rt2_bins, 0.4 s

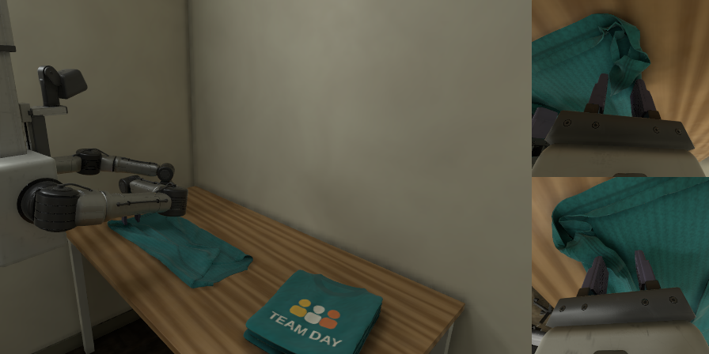R 465 123 42, 6 23 -97, 97 -26 0, 44. L 651 106 44, 0 0 -100, 77 -64 -1, 37. Base. Camera -346 -1194 690, 77 57 -29, 60 -80 3

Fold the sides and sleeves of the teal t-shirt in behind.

0 127 129 116 129 127 128 147 129 129 115 127 128 128 153 128 128 128
